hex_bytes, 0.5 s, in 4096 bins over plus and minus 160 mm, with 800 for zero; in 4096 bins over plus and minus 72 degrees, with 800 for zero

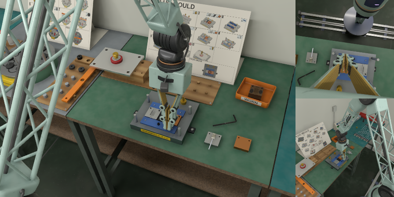R -1 832 680, -8 98 -17, -90 0 43, 2. Base. Camera 1672, -7 72 70, 100 9 0

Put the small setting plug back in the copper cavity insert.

7FE7FD80C7FE7FD810E7E800800800
